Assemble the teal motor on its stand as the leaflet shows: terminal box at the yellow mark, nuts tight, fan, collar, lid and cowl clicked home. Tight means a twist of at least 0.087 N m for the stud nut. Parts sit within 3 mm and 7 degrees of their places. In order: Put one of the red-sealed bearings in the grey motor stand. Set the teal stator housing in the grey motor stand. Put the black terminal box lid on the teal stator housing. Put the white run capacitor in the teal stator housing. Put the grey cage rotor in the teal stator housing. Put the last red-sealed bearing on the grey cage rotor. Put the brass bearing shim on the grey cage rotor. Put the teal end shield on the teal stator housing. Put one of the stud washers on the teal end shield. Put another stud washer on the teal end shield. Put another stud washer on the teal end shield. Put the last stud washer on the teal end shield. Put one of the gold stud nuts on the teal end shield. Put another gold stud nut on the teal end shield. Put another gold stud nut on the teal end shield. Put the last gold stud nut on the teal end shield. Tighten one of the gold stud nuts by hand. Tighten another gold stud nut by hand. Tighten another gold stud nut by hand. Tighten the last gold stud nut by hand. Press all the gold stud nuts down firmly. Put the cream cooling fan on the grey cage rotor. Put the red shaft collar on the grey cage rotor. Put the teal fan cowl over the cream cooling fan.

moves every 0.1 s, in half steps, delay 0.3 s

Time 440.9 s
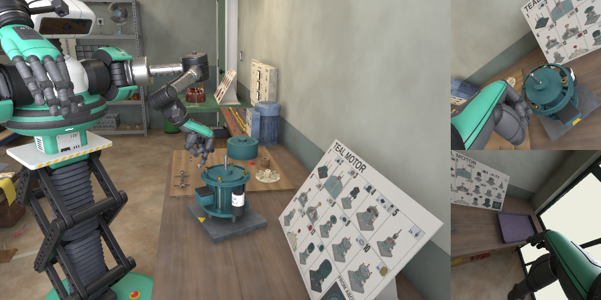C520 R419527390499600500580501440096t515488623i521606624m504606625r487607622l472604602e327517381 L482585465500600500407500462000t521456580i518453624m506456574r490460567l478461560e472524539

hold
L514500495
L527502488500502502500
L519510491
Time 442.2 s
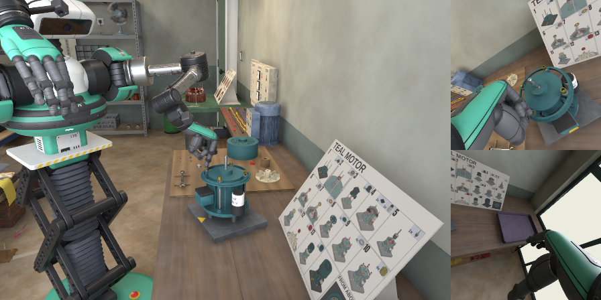C520 R419527390499600500580501440096t515488623i521606624m504606625r487607622l472604602e327518381 L485586462500600500411500454000t521456580i517453624m506456574r490460567l478461560e472524533

L513506479i499500500
L509512487i500501500
L500514502
L486510523e501496514
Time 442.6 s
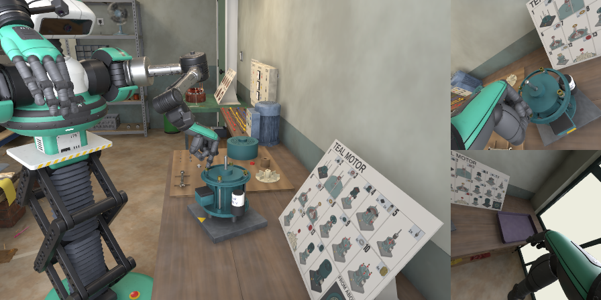C520 R419527390499600500580501440096t515488623i521606624m504606625r487607622l472604602e327518381 L486587460500600500411500454000t521456580i517451625m506456574r490460567l478461560e472524532

L482504535
L486500529
L484502525
Li499500500
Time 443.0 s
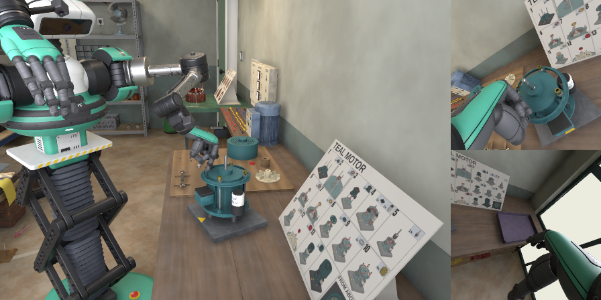C520 R419527389499600501580501440096t515488623i521606624m504606625r487607622l472604602e327518381 L486589460500600499411500454000t521456580i518452625m506456574r490460567l478461560e472524532

hold
L482500523
L478500523
L477500520
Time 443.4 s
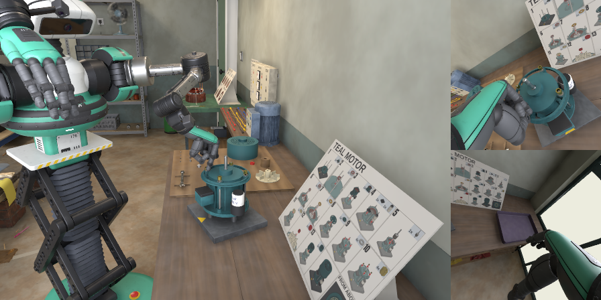C520 R420528388499600501580501440096t515488623i521606624m504606625r487607622l472604602e327517381 L486589460501600499411500454000t521456580i518452625m506456574r490460567l478461560e472524533

L475500520i499502499
L474500522i499504499
L476502522
L474502522i499507498
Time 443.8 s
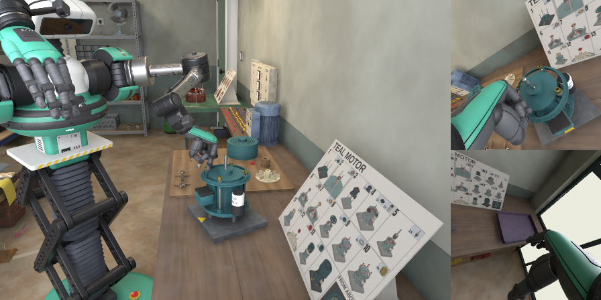C520 R420528388499600501580501440096t515488623i521606624m504606625r487607622l472604602e327517381 L485589460501600499411500454000t521456580i518449626m506456574r490460567l478461560e472524533

L473500520i499507498
L471500520i499508497
L469500520i499509497
L465500518i499510497
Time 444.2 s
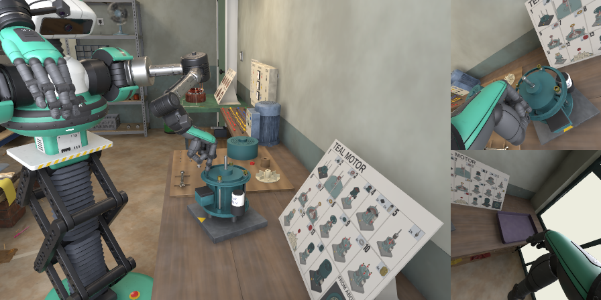C520 R420528388499600501580502440096t515488623i521606624m504606625r487607622l472604602e327517381 L484589459501600498411500455000t521456580i517446626m506456574r490460567l478461560e472524533

L461498515i500511496
L482490497i500501500
L499494486i499498501
L508498495
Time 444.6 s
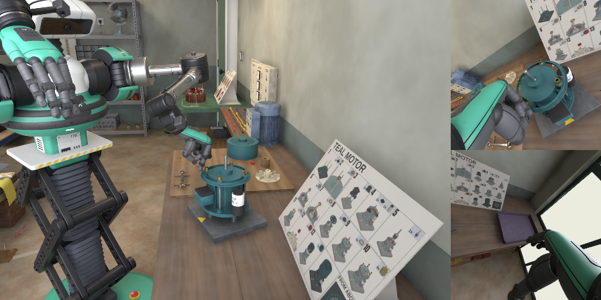C520 R419527389499600501580501440096t515488623i521606624m504606625r487607622l472604602e327517381 L479589461500600500411500455000t521456580i518455624m506456574r490460567l478461560e471524532

L507498509i500497501
L503496514
hold
hold
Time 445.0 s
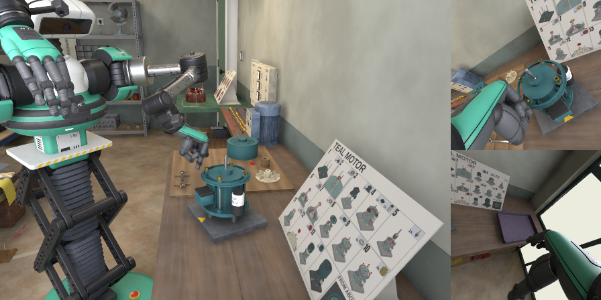C520 R419528389499600501580501440096t515488623i521606624m504606625r487607622l472604602e327517381 L479588460500600500411500454000t521456580i517454624m506456574r490460567l478461560e471524530

hold
hold
hold
L500500500
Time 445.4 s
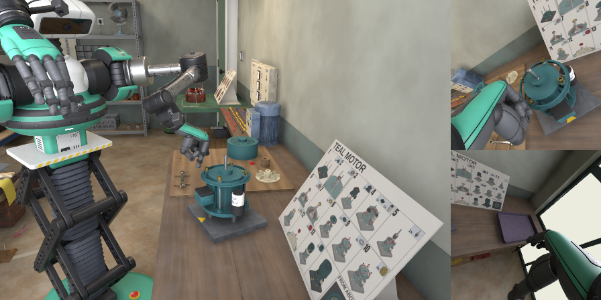C520 R419527390499600500580501440096t515488623i521606624m504606625r487607622l472604602e327517381 L479587462500600500411500454000t521456580i518454624m506456574r490460567l478461560e471524532

L500500498
hold
hold
hold
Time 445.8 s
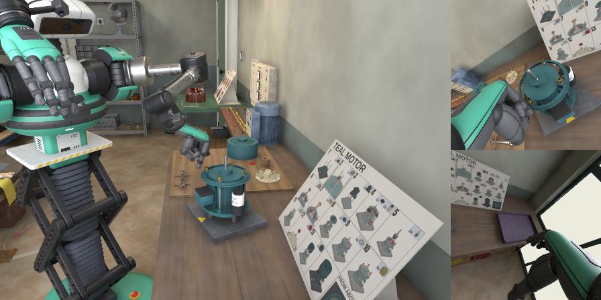C520 R419527390499600501580501440096t515488623i521606624m504606625r487607622l472604602e327517381 L479587461500600500411500454000t521456580i518454624m506456574r490460567l478461560e471524532

L500500504500514500500
L499498508500528500500
L499498508500532500500
L501498508500532500500e502490536
L501500508500532500500e500488534
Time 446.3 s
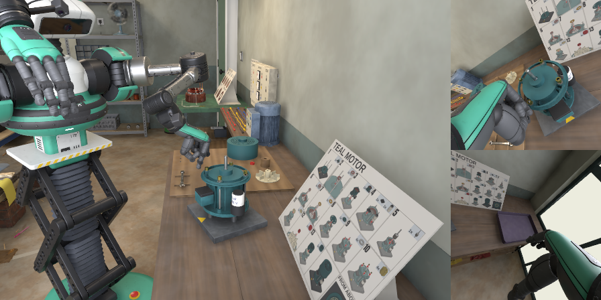C520 R419527389499600501580501440096t515488623i521606624m504606625r487607622l472604602e327517381 L479588461500600500409500458000t521456580i518454624m506456574r490460567l478461560e472524532

L499500508500532500500
L500498506498532500500
L499500508498534502500
L499500508500534502500
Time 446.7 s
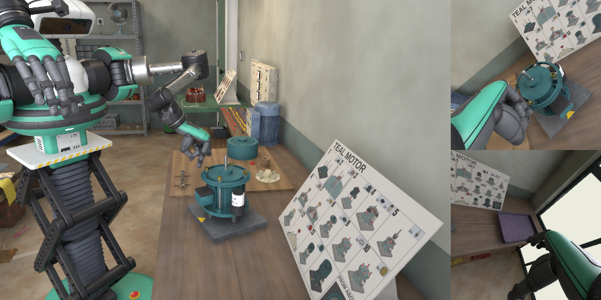C520 R419527390499600501580501440096t515488623i521606624m504606625r487607622l472604602e327517381 L479587463500600501402500481000t521456580i518454624m506456574r490460567l478461560e472522540

L499500508500530500500
L502498504498518500500
hold
L500498500500500500500
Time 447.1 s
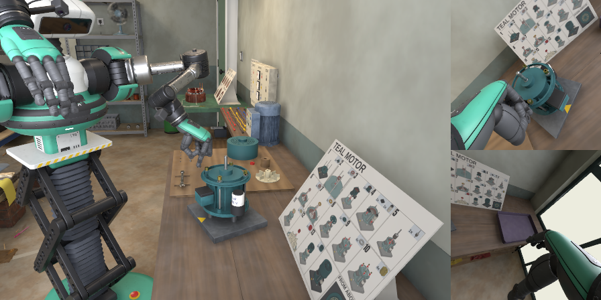C520 R419527390499600501580501440096t515488623i521606624m504606625r487607622l472604602e327517381 L479587464499600500400499507000t521456580i518454624m506456574r490460567l478461560e471522548

hold
L498500496
L499504478
L505508462
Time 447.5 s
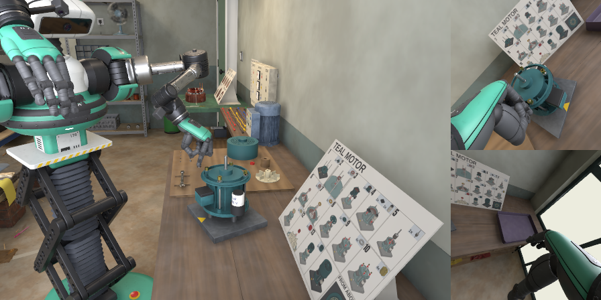C520 R419527390499600501580501440096t515488623i521606624m504606625r487607622l472604602e327517381 L480587465500600500401500515000t521456580i518454624m506456574r490460567l478461560e471523552

L520508469
L535506486500500498500
L529504516e499500520
L514502537e496494534
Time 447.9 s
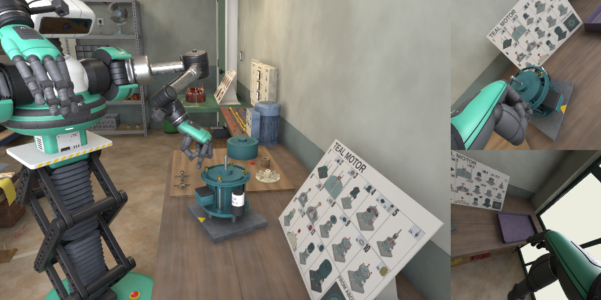C520 R419527390499600500580501440096t515488623i521606624m504606625r487607622l472604602e327517381 L480588461500600500401500514000t521456580i518454624m506456574r490460567l478461560e472523547

L504500530e496496526
L504500526e497502514
hold
L504500524
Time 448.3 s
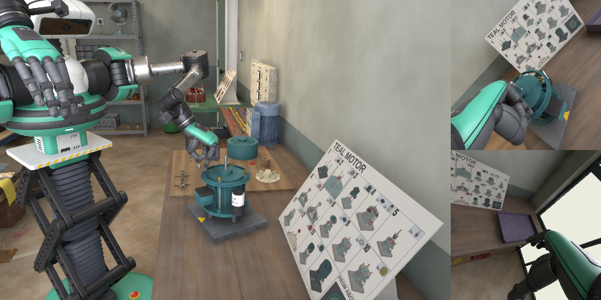C520 R419528389499600501580501440096t515488623i521606624m504606625r487607622l472604602e327518381 L485589460500600499401500515000t521456580i519454624m506456574r490460567l478461560e472523548

L502500524i498497501
L498500526
L496500528i498497501
L496500528i498499500
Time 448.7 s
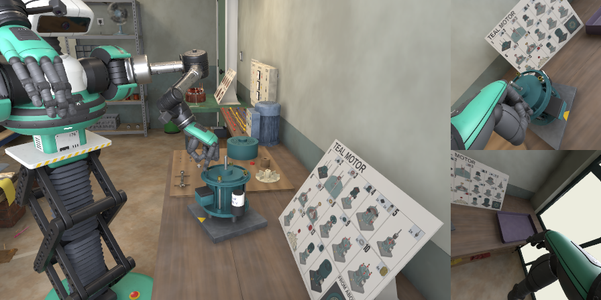C520 R419528388499600501580501440096t515488623i521606624m504606625r487607622l472604602e327517381 L484589460500600499401501516000t521456580i519454624m506456574r490460567l478461560e471523549

L498500530
L498502530i498502499
L498502530
L494502530i498505498
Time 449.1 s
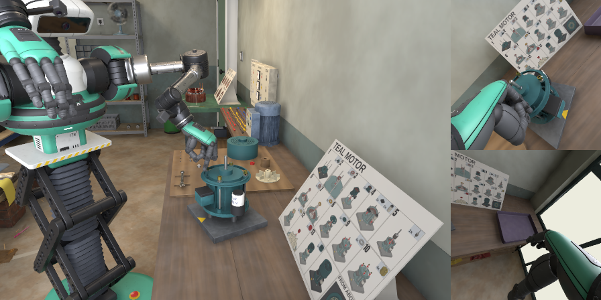C520 R419528388499600501580501440096t515488623i521606624m504606625r487607622l472604602e327517381 L483589460501600499401501516000t521456580i518449626m506456574r490460567l478461560e471523550

L492502530i498507498
L492502532
L488502531i499508497
L483494509i500502499
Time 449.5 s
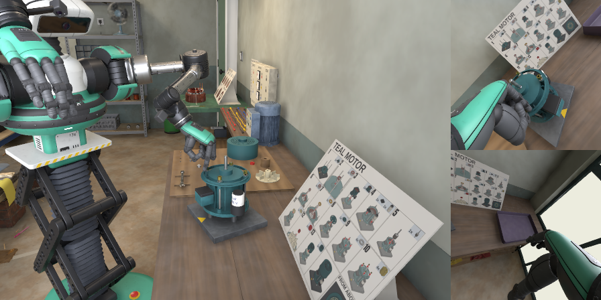C520 R419528388499600501580501440096t515488623i521606624m504606625r487607622l472604602e327517381 L482588461501600498401501516000t521456580i518444627m506456574r490460567l478461560e471523550

L484494493
L489494483i500500501
L500494494i500501500
L511496509i500500501
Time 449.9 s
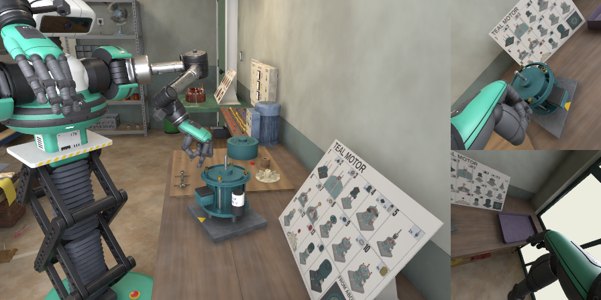C520 R419527391499600500580501440096t515488623i521606624m504606625r487607622l472604602e327517381 L479588466501600500401501514000t521456580i517454624m506456574r490460567l478461560e471523552

L511498513i500499500
hold
Li500500501
Li500502500
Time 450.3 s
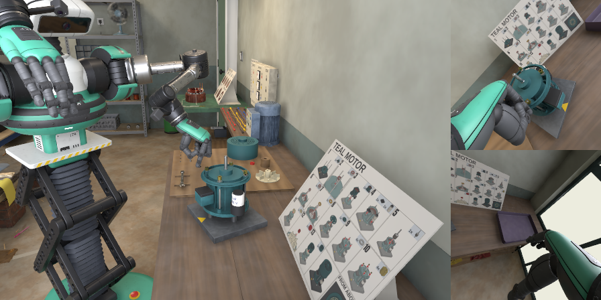C520 R419527389499600501580501440096t515488623i521606624m504606625r487607622l472604602e327517381 L479587464501600500401500514000t521456580i517454624m506456574r490460567l478461560e471523551

Li500501500
hold
L498498502i500499500
Li500499500
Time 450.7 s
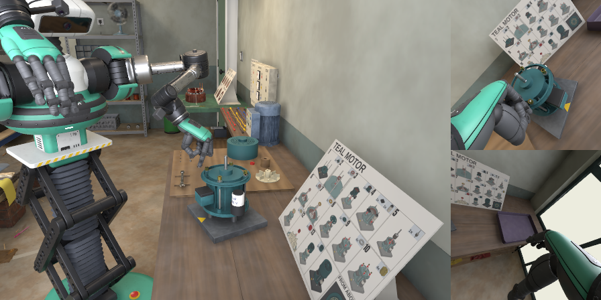C520 R419527390499600501580501440096t515488623i521606624m504606625r487607622l472604602e327517381 L480587465500600500401500514000t521456580i517452624m506456574r490460567l478461560e471523551

hold
Li500498501
Li500498501
hold
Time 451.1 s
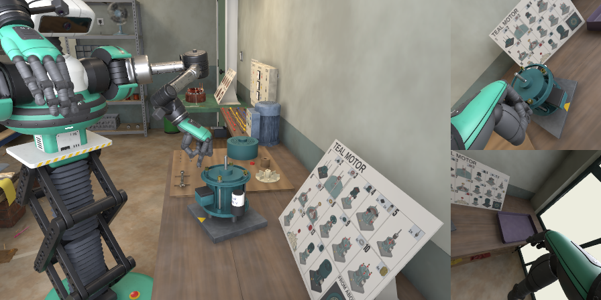C520 R419527390499600500580501440096t515488623i521606624m504606625r487607622l472604602e327517381 L480587465500600500401500514000t521456580i518454624m506456574r490460567l478461560e471523551

L500500494500494500500
L501502482500486500500
L502504472500480502500
L504504468500476502500
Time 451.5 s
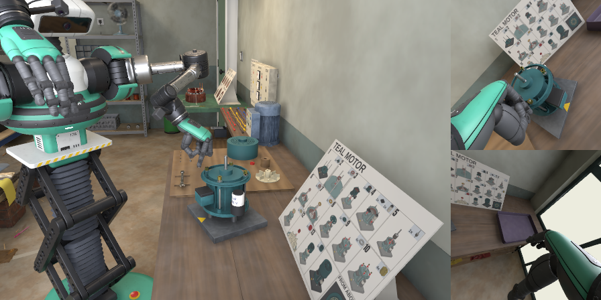C520 R419527390499600501580501440096t515488623i521606624m504606625r487607622l472604602e327517381 L480587465501600500401500514000t521456580i518453624m506456574r490460567l478461560e471523551

L510504477500476500500
L517502489500478498500
L522502499500478500500
L526502502500478500500
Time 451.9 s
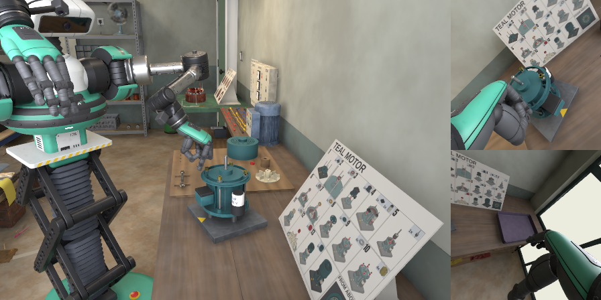C520 R419527389499600500580501440096t515488623i521606624m504606625r487607622l472604602e327517381 L480588459499600500400499498000t521456580i518453624m506456574r490460567l478461560e472523542

L519502511500482500500
L502502530
L494500534e500494530
L494500528
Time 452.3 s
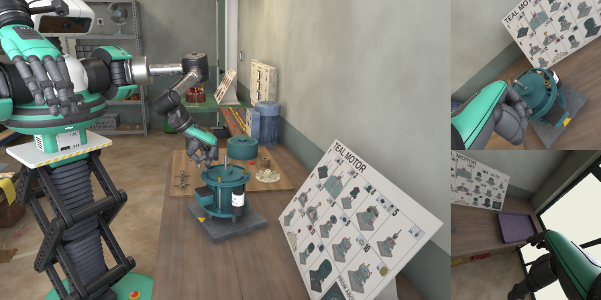C520 R419527390499600500580501440096t515488623i521606624m504606625r487607622l472604602e327517381 L485589459499600500402499482000t521456580i518453624m506456574r490460567l478461560e472525538

L494500526i499499500
L494500526502498500500
hold
L490500523i498498500
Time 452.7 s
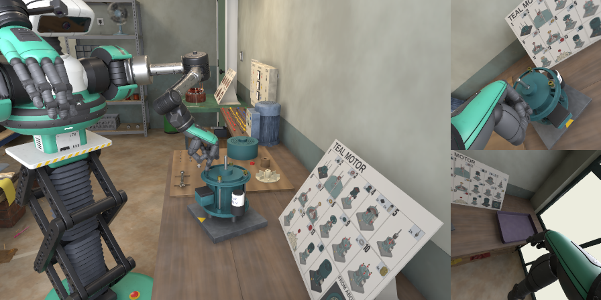C520 R419528388499600501580501440096t515488623i521606624m504606625r487607622l472604602e327517381 L485589460500600499402500480000t521456580i518452625m506456574r490460567l478461560e472524540

L484500523
L482500525
L484500525i498499500
L484500525
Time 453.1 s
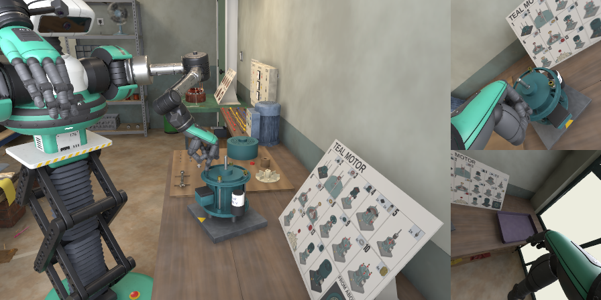C520 R420528388499600501580501440096t515488623i521606624m504606625r487607622l472604602e327517381 L485589460500600498402500480000t521456580i518452625m506456574r490460567l478461560e472524540

L482500527i498501499
L482500527
L482500525i498502499
L487496513
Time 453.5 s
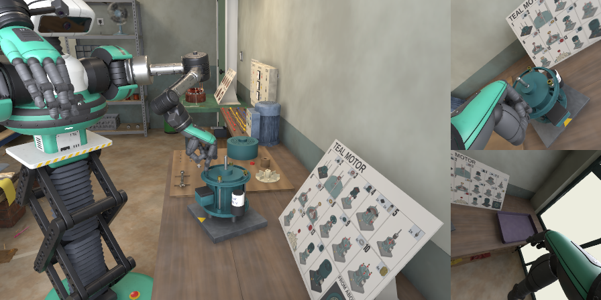C520 R420528388499600501580501440096t515488623i521606624m504606625r487607622l472604602e327517381 L484589460500600498402500480000t521456580i518449625m506456574r490460567l478461560e472524540

L488498499i499498501
L485500491i500498501
L485496487
L491492487
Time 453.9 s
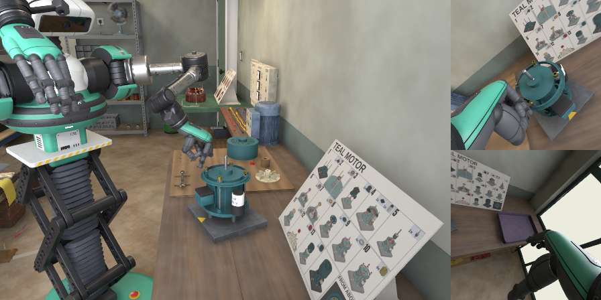C520 R419527391499600500580501440096t515488623i521606624m504606625r487607622l472604602e327517381 L480588464500600499402500479000t521456580i517454624m506456574r490460567l478461560e472524541

L498492496
L505494510
L507498514
hold
